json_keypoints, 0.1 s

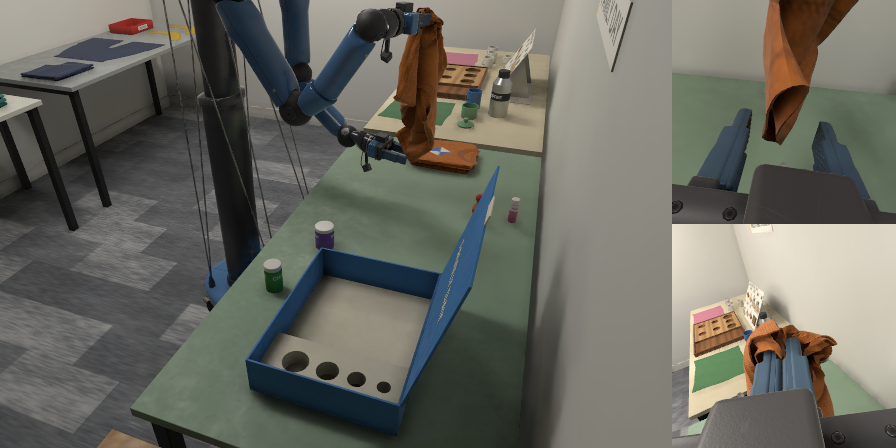R 566 -24 589, 38 92 -9, 92 -39 0, 6. L 535 36 152, 98 -18 -9, -18 -98 0, 55. Base. Camera 855 -1454 881, -30 78 -55, 94 35 -1
{"right": {"points": [520.4, -133.9, 599.3, 554.7, -18.7, 588.6, 578.3, -28.5, 588.7]}, "left": {"points": [417.2, 57.1, 163.1, 528.0, -1.2, 152.2, 541.5, 72.6, 152.3]}, "base": [0.0, 0.0, 0.000]}

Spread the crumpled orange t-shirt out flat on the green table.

{"right": {"points": [519.6, -133.6, 599.7, 556.4, -19.4, 589.1, 574.9, -27.1, 589.2]}, "left": {"points": [435.7, 54.9, 161.1, 546.7, -1.6, 151.4, 559.7, 67.0, 151.7]}, "base": [0.0, 0.1, 0.000]}
